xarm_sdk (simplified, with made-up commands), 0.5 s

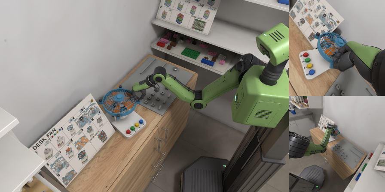R 612 -147 994, 3 1 -100, 100 1 3, 6, tips 15 37 124, 24 58 125, 6 59 124, -11 43 55. Base. Camera 444 761 2041, 10 -66 -74, -99 -16 1
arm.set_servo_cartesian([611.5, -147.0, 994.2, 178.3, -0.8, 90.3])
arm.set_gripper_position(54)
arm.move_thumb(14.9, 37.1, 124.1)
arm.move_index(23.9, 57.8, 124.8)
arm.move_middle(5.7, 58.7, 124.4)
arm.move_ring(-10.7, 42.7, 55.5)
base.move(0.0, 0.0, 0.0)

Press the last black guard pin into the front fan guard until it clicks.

arm.set_servo_cartesian([611.6, -147.1, 994.4, 178.4, -0.8, 90.4])
arm.set_gripper_position(0)
arm.move_thumb(15.9, 50.1, 120.1)
arm.move_index(21.9, 50.7, 122.8)
arm.move_middle(5.7, 51.7, 121.4)
arm.move_ring(-10.7, 42.8, 55.5)
